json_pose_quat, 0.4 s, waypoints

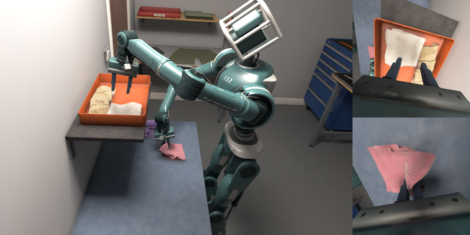R 369 -92 33, -19 -2 -98, 97 14 -19, 10. L 574 135 526, 18 2 -98, 98 1 18, 50. Base. Camera 392 1071 1028, -5 -83 -56, -100 2 6
{"right": {"position": [0.369, -0.092, 0.033], "rotation": [0.066, -0.653, -0.751, 0.070], "gripper": 0.010}, "left": {"position": [0.574, 0.135, 0.526], "rotation": [0.058, 0.700, 0.708, 0.069], "gripper": 0.050}, "base": [0.000, 0.000, 0.000]}

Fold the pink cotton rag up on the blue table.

{"right": {"position": [0.365, -0.092, 0.055], "rotation": [0.044, -0.658, -0.751, 0.040], "gripper": 0.005}, "left": {"position": [0.574, 0.135, 0.525]}}
